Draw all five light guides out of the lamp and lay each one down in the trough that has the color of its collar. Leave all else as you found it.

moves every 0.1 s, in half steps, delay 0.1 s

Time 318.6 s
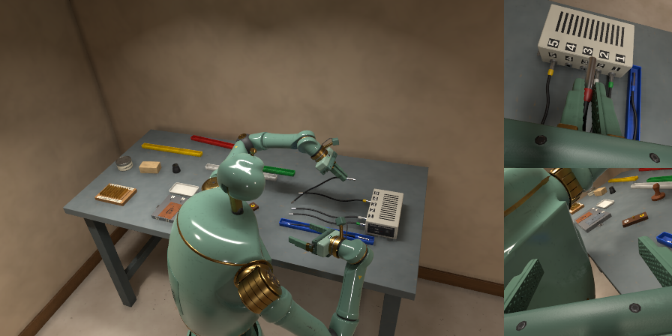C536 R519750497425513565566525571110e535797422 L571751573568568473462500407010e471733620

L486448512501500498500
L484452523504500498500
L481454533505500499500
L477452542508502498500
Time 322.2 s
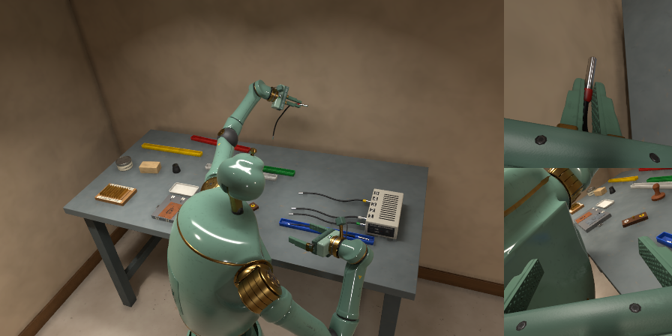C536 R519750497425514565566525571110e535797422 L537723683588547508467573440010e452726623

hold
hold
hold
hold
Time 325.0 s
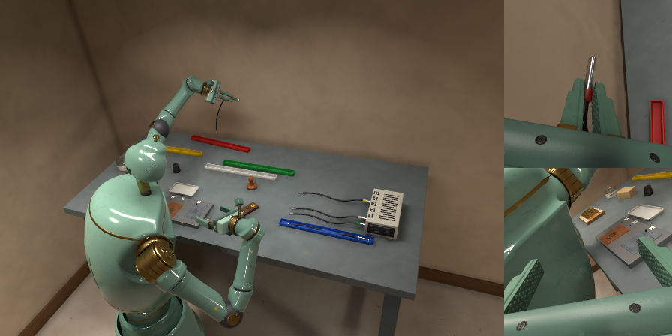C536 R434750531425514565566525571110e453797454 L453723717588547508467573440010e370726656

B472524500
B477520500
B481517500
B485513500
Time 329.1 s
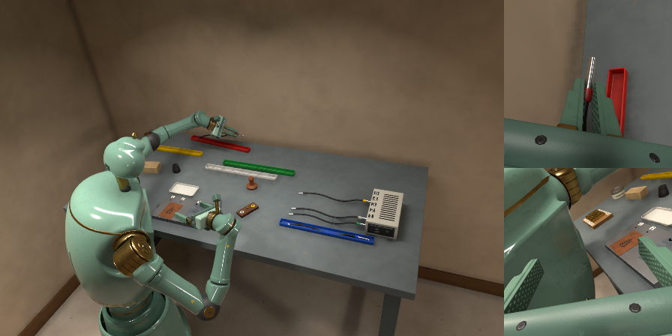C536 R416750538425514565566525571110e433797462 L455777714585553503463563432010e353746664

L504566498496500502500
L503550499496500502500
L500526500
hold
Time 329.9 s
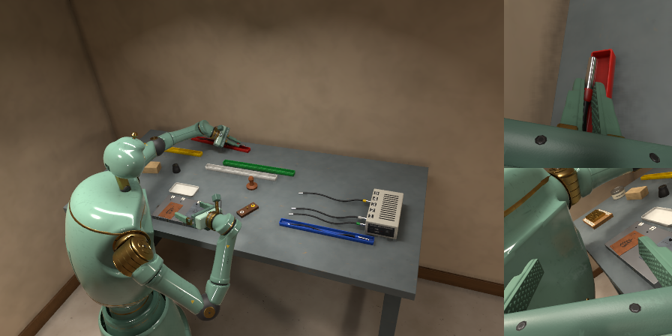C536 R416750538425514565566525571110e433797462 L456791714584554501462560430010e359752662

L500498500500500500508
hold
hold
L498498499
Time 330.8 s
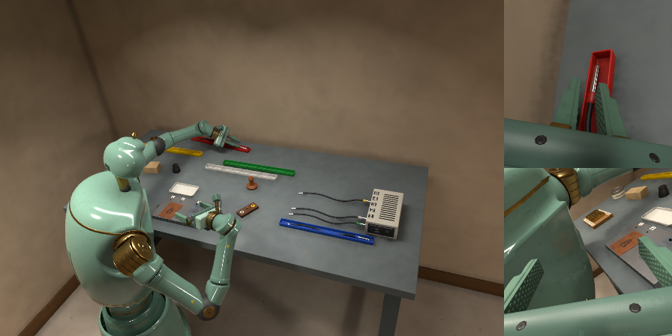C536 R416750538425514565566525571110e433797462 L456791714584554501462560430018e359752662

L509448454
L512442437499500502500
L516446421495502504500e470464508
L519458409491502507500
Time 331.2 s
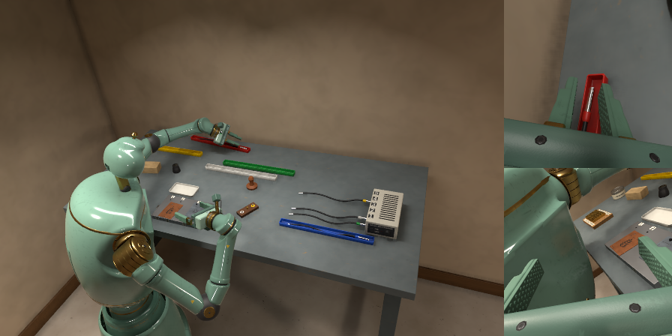C536 R416750538425514565566525571110e433797462 L458781705584555501462560430025e352747664

L522470401489502507500
L524478398487502506500
L524480398487502506500
L521480398488504509500
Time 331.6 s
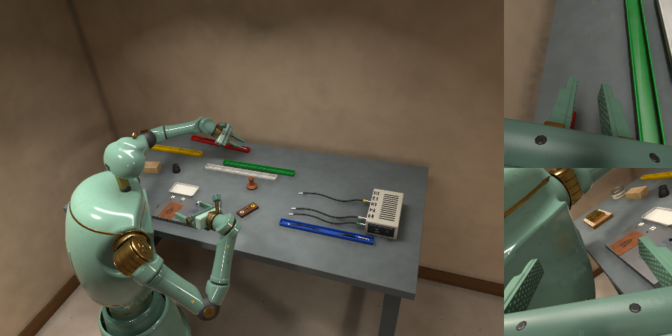C536 R416750538425514565566525571110e433797462 L463774685581558496458553426025e349742665

L522480397488504509500
L524480398487502506500
L524482398487502506500
L522480397489504507500e536484494
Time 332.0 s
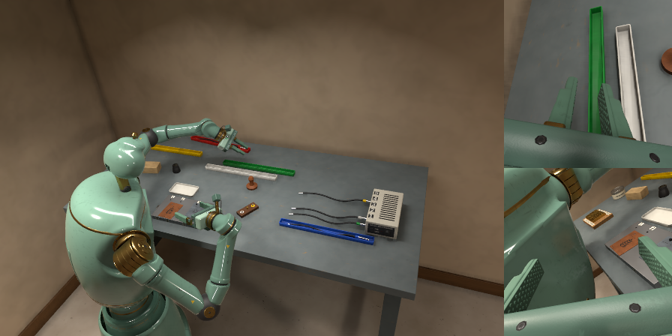C536 R416750538425514565566525571110e433797462 L468770663578562489455544422025e353740665

L520482403489502507500e537482492
L520482412490502506500
L517486429492502505500
L511490451495502504500
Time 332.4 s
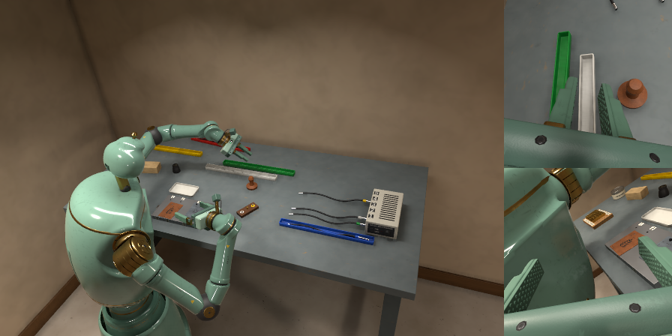C536 R416750538425514565566525571110e432797462 L473767643575564483452535420025e360737663

L503494476
L500496493
hold
hold
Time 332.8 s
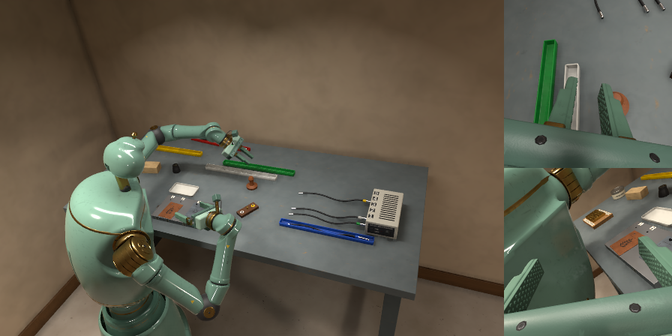C536 R416750538425514565566525571110e432797462 L474765636573565481450532420025e364737662

hold
L498498499 B501499500
B502498501
B504496502
B506495502
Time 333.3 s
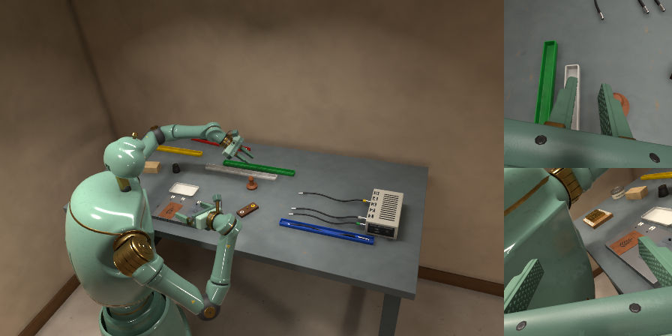C536 R417750538425514565566525571110e433797462 L475765636573565481450532419025e364737662

B507493503
B509491504
B510490504
B512489505
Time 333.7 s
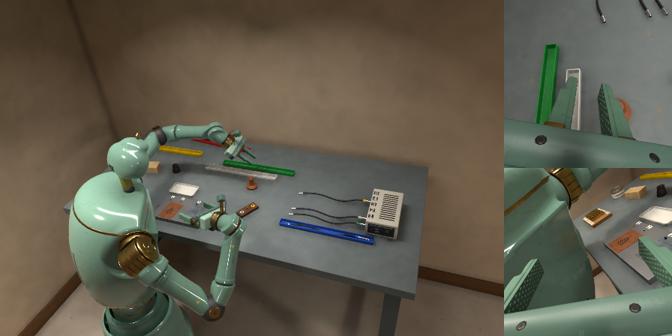C536 R421750537424514564565525572110e437797461 L478765636573565482451532419025e367737660

B514487506
B515485506
B516484506
B518483507
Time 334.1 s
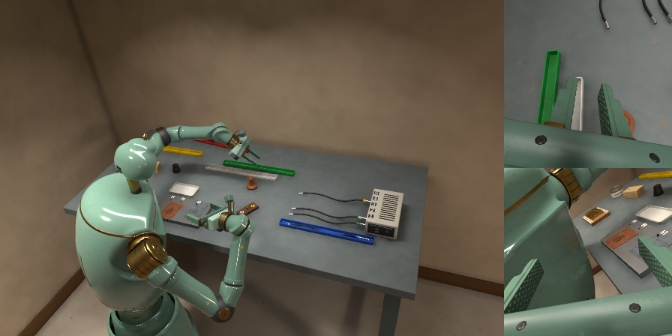C536 R428750535423514563564525573110e445797460 L484765634574565483452532418025e371737658

B519482508
B520481508
B521480508
B522479509
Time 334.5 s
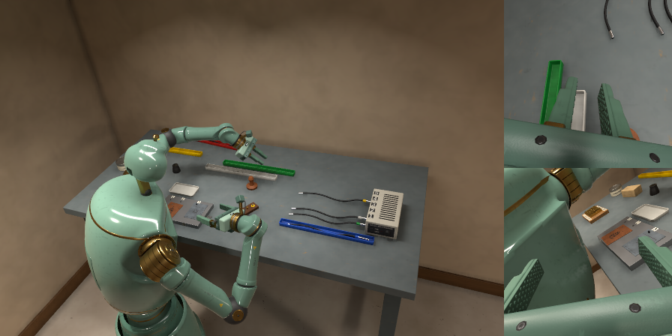C536 R438750532422514561562525574110e457797457 L491765633574565485454532417025e378737654

B522479509
B523478509
B524477510
B525476510
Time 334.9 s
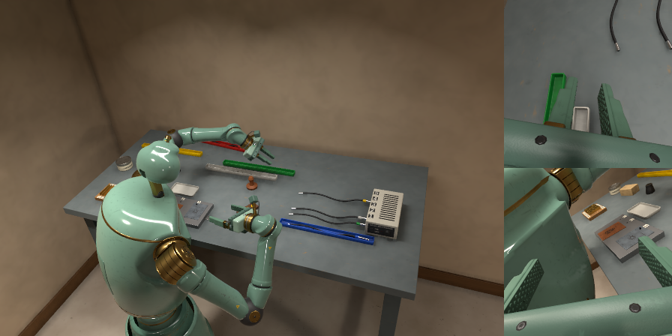C536 R450750529420514559560525576110e470797455 L500765632574565487457532416025e387737650

B526476510
B525476510
B525476510
B525476510
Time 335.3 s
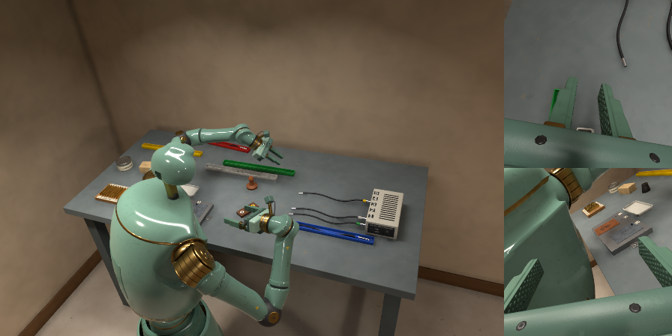C536 R463750527419514556558525578110e486797453 L510766631575565489459532415025e396737645

B526476510
B525476510
B525476510
B525476510
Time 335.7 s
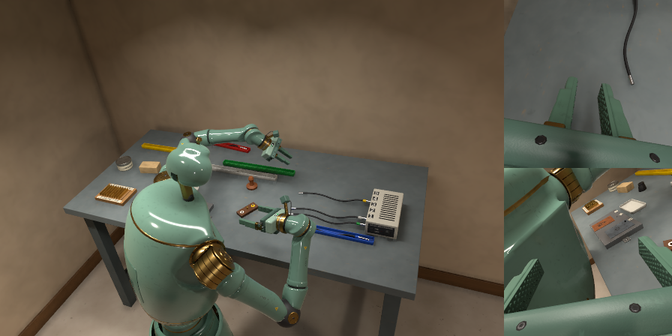C536 R476750525417514554556525579110e501797452 L521766630575565491462532413025e406737641

B524477510
B523478509
B522479509
B521480509
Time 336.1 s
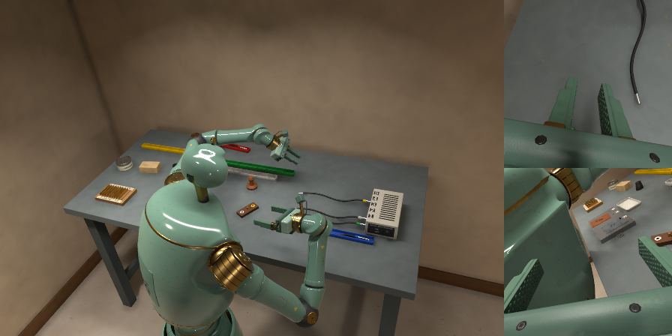C536 R489750523415514552553525581110e516797451 L530765629575565493464532412025e416737637

B521480508
B520481508
B519482508
B517484507
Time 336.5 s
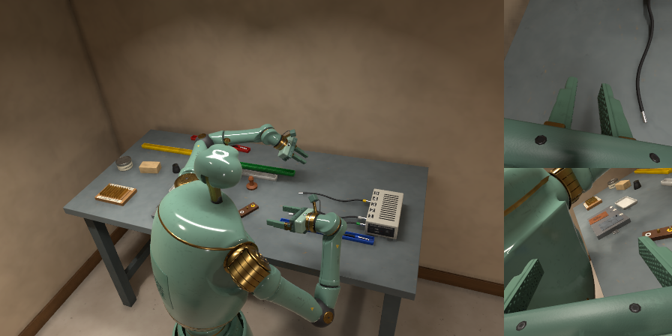C536 R500750522414513549551525582110e529797450 L538765629575565495466532412025e424737634

B516485506
B514486506
B513487505
B512489504
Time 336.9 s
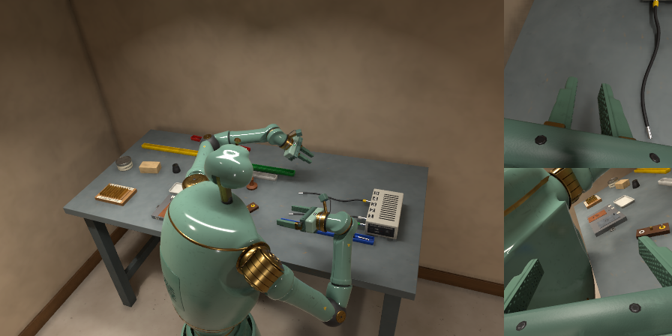C536 R508750521413514548550525583110e539797450 L545765629576565497468532411025e430737632

B510490504
B508492504
B507493503
B506495502
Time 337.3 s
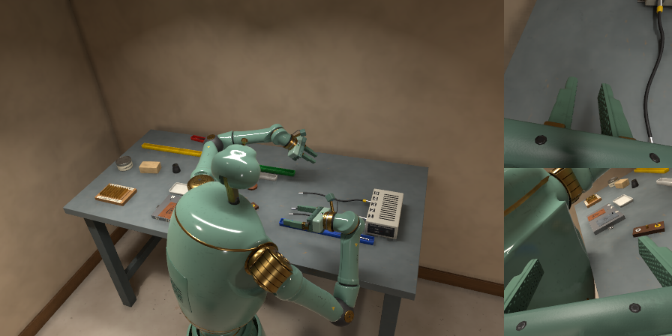C536 R513750520413514547549525584110e545797450 L548765629576565498469532411025e434737630

B504497501
hold
hold
L500498496
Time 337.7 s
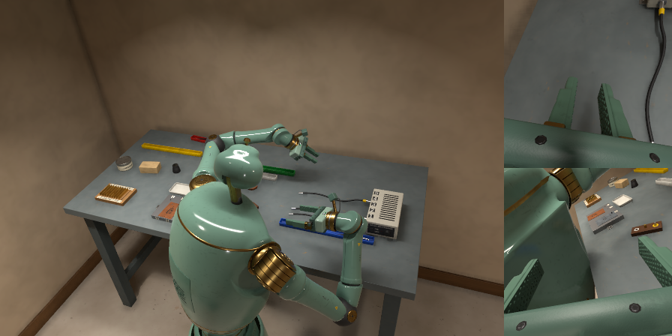C536 R515750520413514547549525584110e547797450 L550765629576565498469532411025e436737630

L508504479497500501500
L518510457495500501500
L528516433492502502500
L537520415491502504500
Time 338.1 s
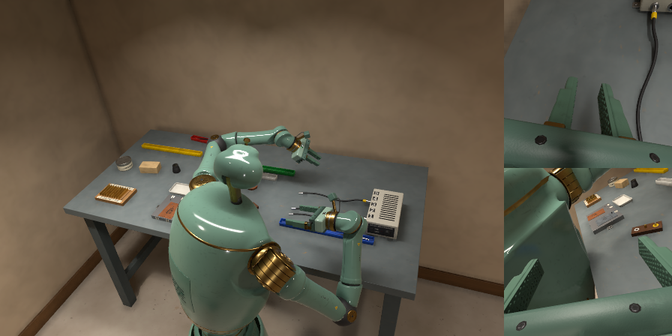C536 R515750520413514547549525584110e547797450 L553767623575566496469530410025e438737630

L541522403488502505500
L543522400488502505500
L543522400488502505500
L543524400488504505500e566506479
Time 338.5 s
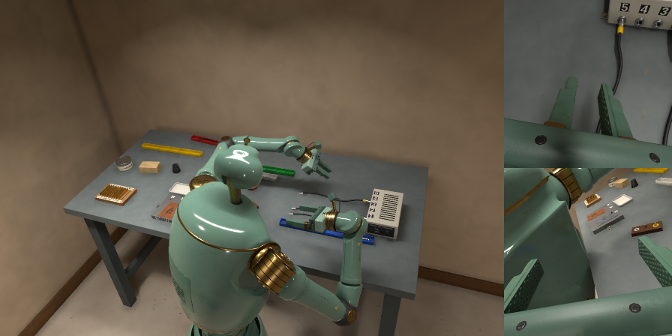C536 R515750520413514547549525584110e547797450 L562772603573568489467521408025e450739628

L543524400486504503500
L543522400486502503500
L543524400488502505500
L543524400489502503500
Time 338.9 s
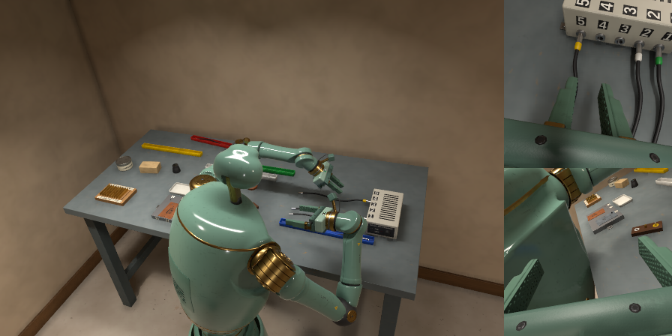C536 R515750520413514547549525584110e547796450 L572777582570568481464511407025e465741622

L541522403489502503500
L537518410489502503500
L529514431490502501500
L519510453493500500500
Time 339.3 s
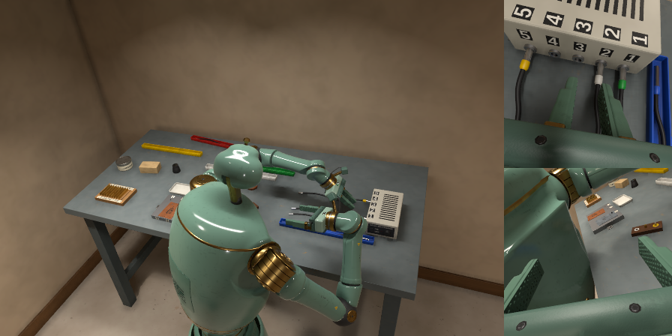C536 R515750520413514547549525584110e547796450 L580782562568569474462502407025e479745613

L509504477497500501500
L502500492
hold
hold
L512516495
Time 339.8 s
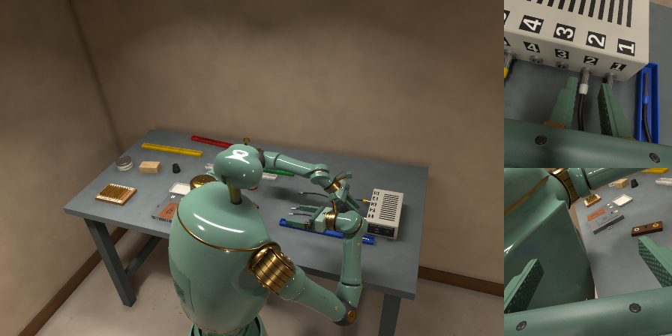C536 R515750520413514547549525584110e547796450 L582783558568568473462500407025e483747610

L521534492
L521540492
L513536494
L507526497
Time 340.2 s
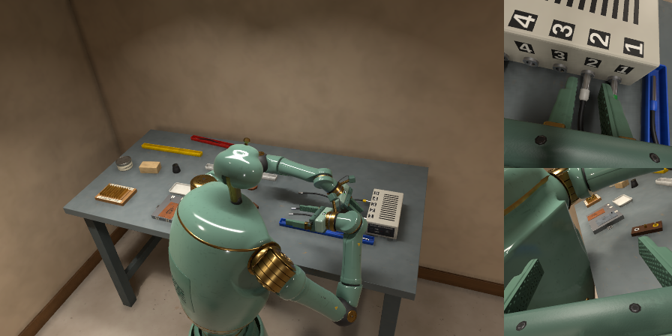C536 R515750520413514547549525584110e547796450 L586789556567568472462500407025e485750607

L501518498
hold
hold
hold
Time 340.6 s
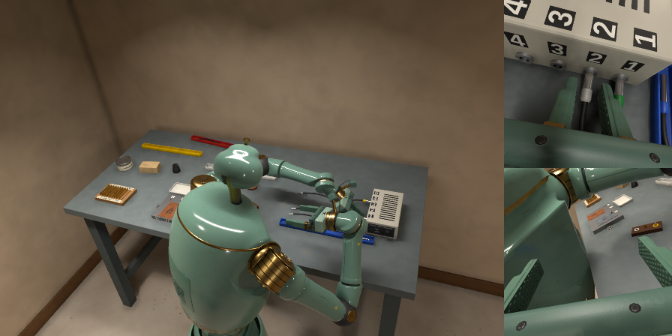C536 R515750520413514547549525584110e547796450 L587793556568568473462500407025e486753606

L500498500498498499475
hold
L498500499500500500500
hold
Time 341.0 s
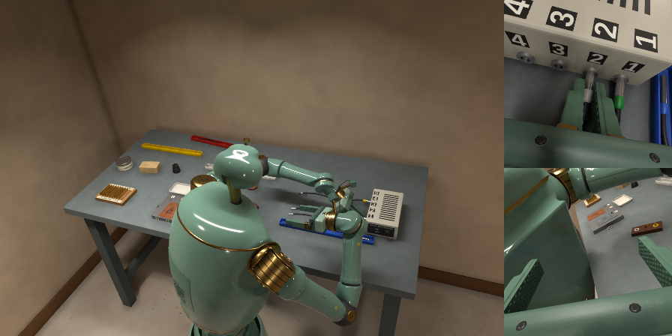C536 R515750520413514547549525584110e547796450 L587793556568568473463500407010e486753606

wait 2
L492500502e496492507
L484500504
L474498508
L467498513
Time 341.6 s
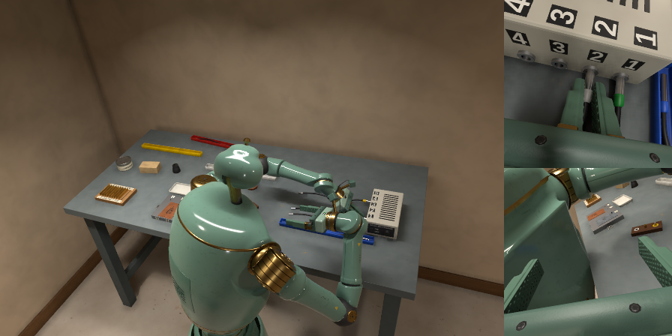C536 R515750520413513547549525584110e547797450 L586793557569567473463500407010e485752607

L464498514
L467494513
L473476510
L482450508
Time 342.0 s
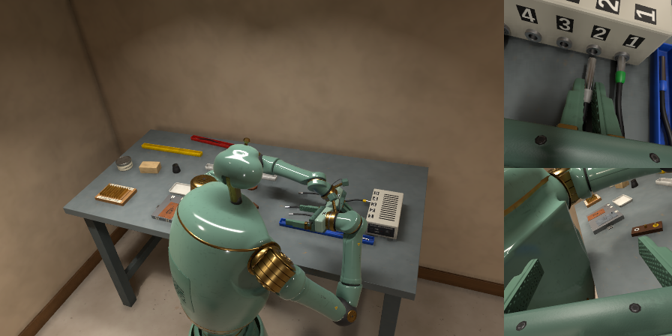C536 R515750520413514547549525584110e547797450 L579793559568568473463500407010e480752612

L480426507
L476408509
L473400510
L474400508
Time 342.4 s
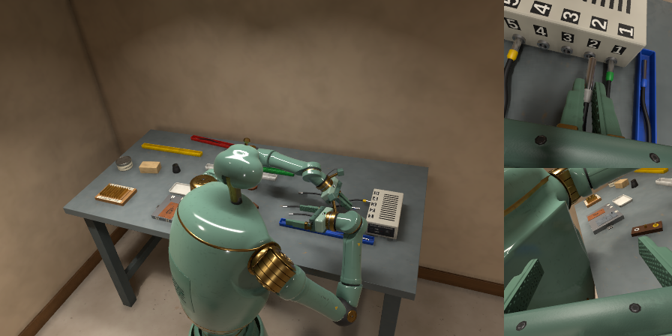C536 R515750520413513547549525584110e547797450 L575779561568568473463500407010e476744615

L476404509
L476408509
L479418508
L481428505
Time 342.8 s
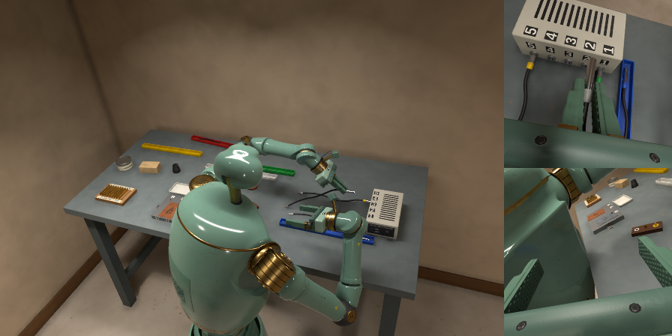C536 R515750520413513547549525584110e547797450 L569759563568568473463500407010e472734618

L483440506
L484448507
L478454513
L474456517503500499500
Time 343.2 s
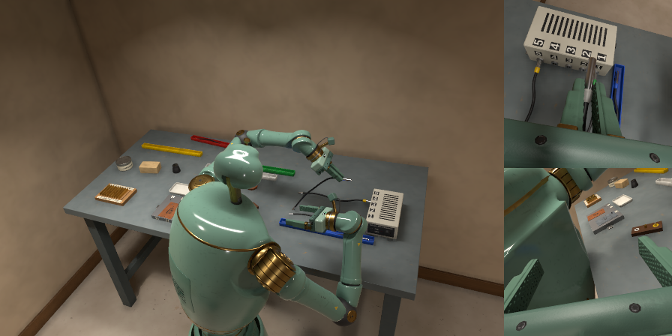C536 R515750520413513547549525584110e547797450 L566745565568568473463500407010e470727619

L468456523
L462456529503500499500
L455456536503500499500e453478516
L448456541503500499500e449478516
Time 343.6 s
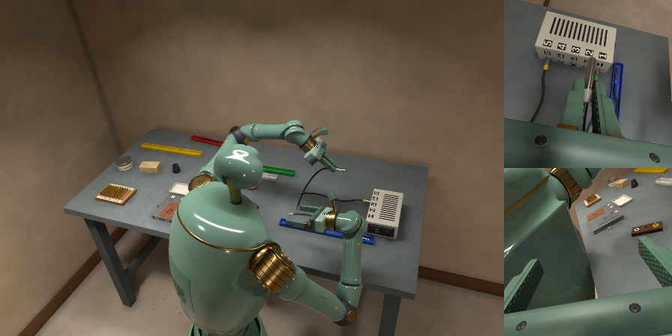C536 R515750520413513547549525584110e547797450 L559736570569568474463502407010e464723621

L442456547503500499500e440484518
L436456553504500500500
L429456560505500499500
L424458564505500499500
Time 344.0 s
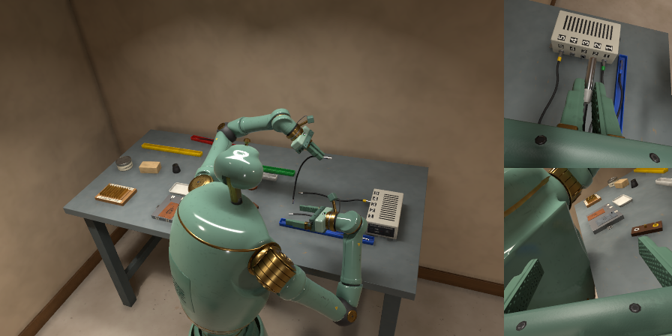C536 R515750520413514547549525584110e548797450 L547727579569568475463504407010e451719625

L420466569505500499500
L419474570505500499500
L420484571505500499500
L423490571507500500500
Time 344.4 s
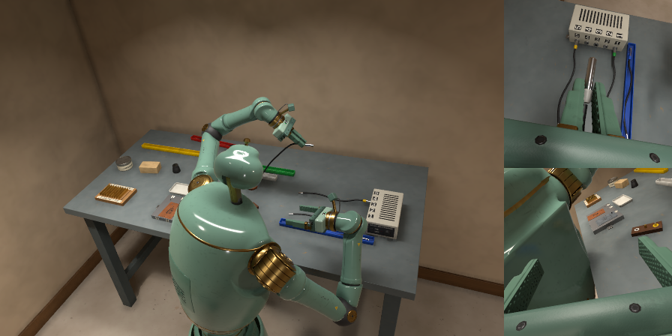C536 R515750520413514547549525584110e547797450 L530720594571567478463508407010e433720628

L426496570507500500500
L426500570505500499500
L423500571505500499500
L426500570507500500500
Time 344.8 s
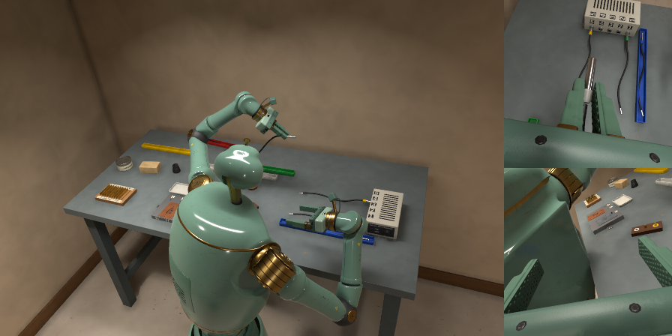C536 R515750520413514547549525584110e547797450 L514719609572567481464513408010e417725627

L426500570507500500500
L426502570505500499500
L426504570505500499500
L426506570505500499500
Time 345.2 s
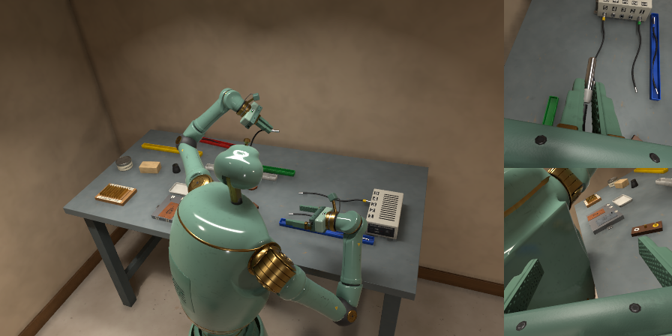C536 R515750520413514547549525584110e547797450 L498719623573566484464518409010e404730625

L427510568507498500500
L430514568507498500500
L435516562505500499500
L440518558505500499500
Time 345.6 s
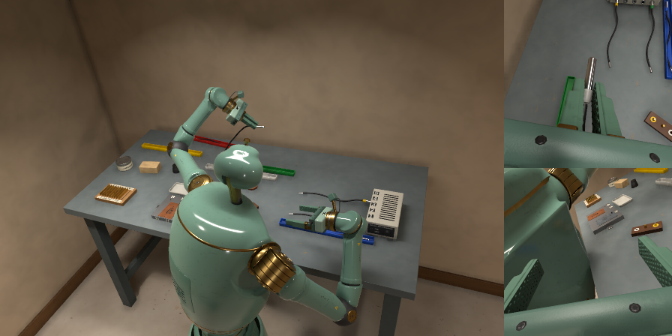C536 R515750520413514547549525584110e547797450 L483721638574566487464523409010e395734621

L447520550
L453520544504500500500
L460518537
L465516531503498499500
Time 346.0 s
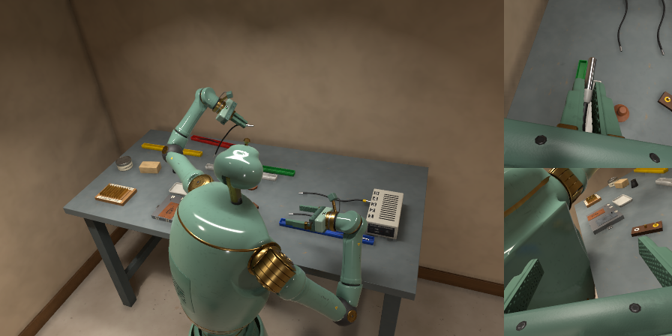C536 R515750520413514547549525584110e547797450 L471725649575566489464526410010e389736618

L471512525503498499500
L477510519503500499500
L486506512
L493504508
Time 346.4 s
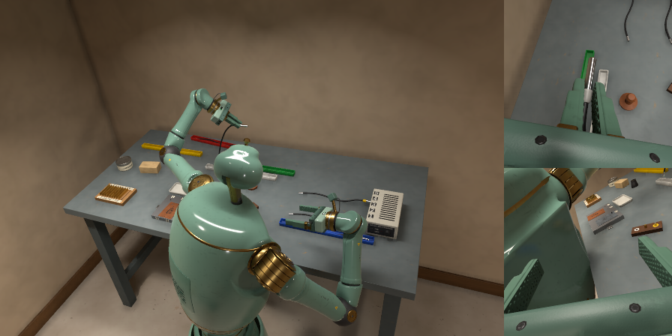C536 R515750520413514547549525584110e547797450 L465728655575565491465527411010e387737616

L496500502
hold
hold
hold
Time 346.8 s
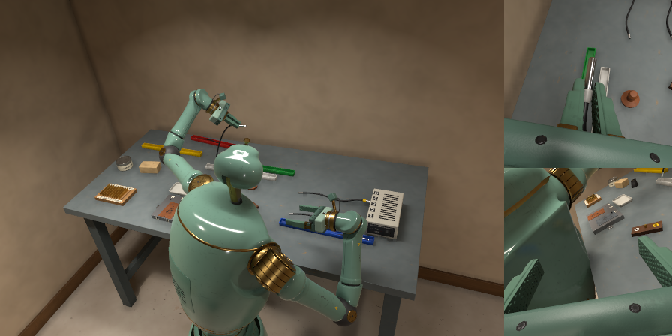C536 R515750520413514547549525584110e547797450 L464729656575565491465528411010e387737616

hold
hold
hold
hold
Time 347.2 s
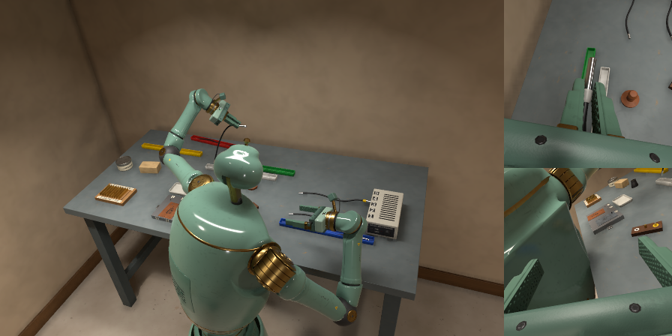C536 R515750520413514547549525584110e547797450 L464729656575565491465528411010e387737616

hold
hold
hold
hold
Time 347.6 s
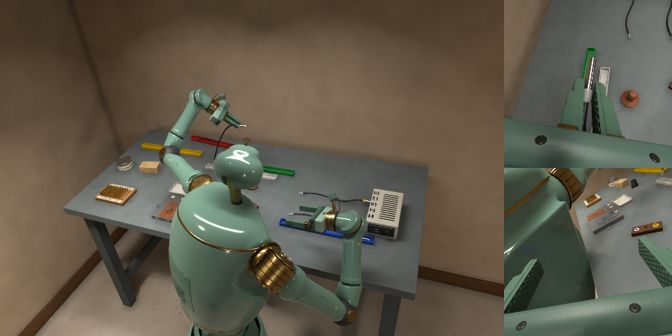C536 R515750520413514547549525584110e547797450 L464729656575565491465528411010e387737616

hold
L500500500
hold
hold
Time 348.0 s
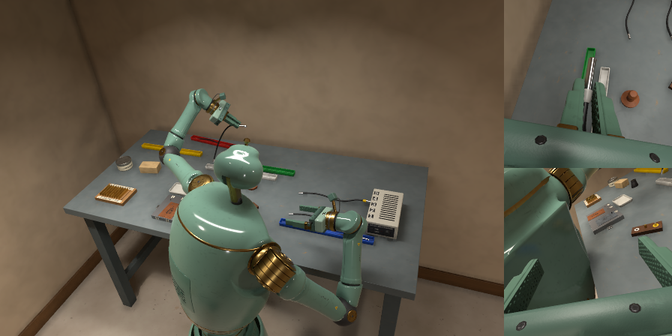C536 R515750520413514547549525584110e547797450 L464729656575565491465528411010e387737616

hold
hold
hold
hold
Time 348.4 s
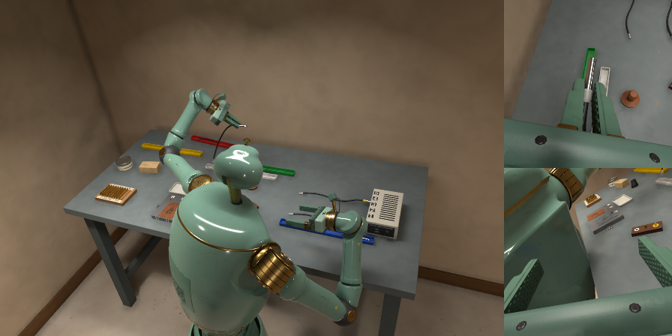C536 R515750520413514547549525584110e547797450 L464729656575565491465528411010e387737616

hold
hold
hold
hold
hold
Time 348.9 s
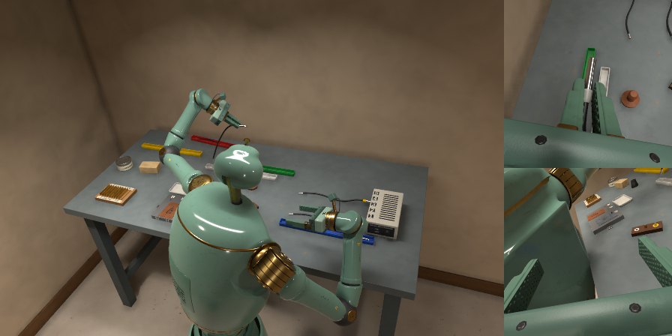C536 R515750520413514547549525584110e547797450 L464729656575565491465528411010e387737616

hold
hold
hold
hold
L503498499
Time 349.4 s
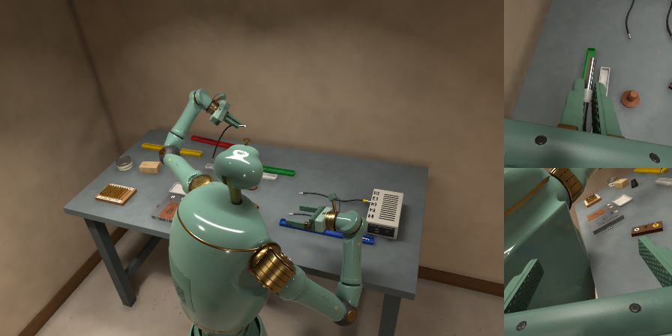C536 R515750520413514547549525584110e547797450 L464729656575565491465528411010e387737616

L514502504
L523508509
L519518507
L508524502
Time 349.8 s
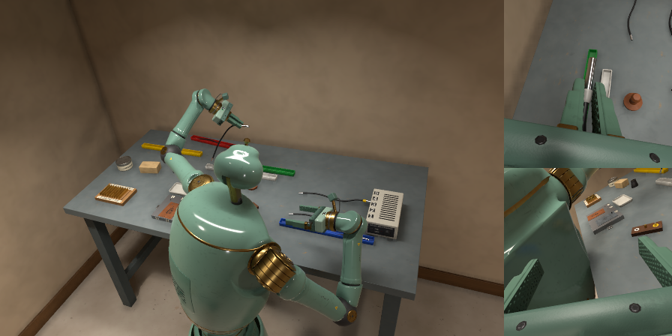C536 R515750520413514547549525584110e547797450 L467730657575566490464527411010e388737617

L500526500
L498526499
L499528497
L502528497
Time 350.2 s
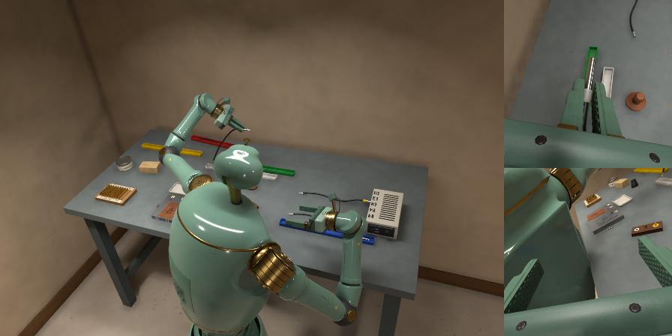C536 R515750520413514547549525584110e547797450 L468736657575565491465528411010e386738616

L516534489497502501500
L532544477496502502500
L543554470493500503500
L548560466492498502500
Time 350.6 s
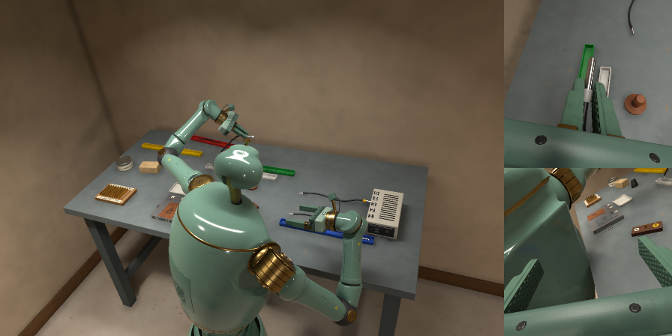C536 R515750520413514547549525584110e547797450 L473745654574566489464525410010e385738615

L547570468489500503500
L542578472487500506500
L538586479484500507500
L534590483484500507500
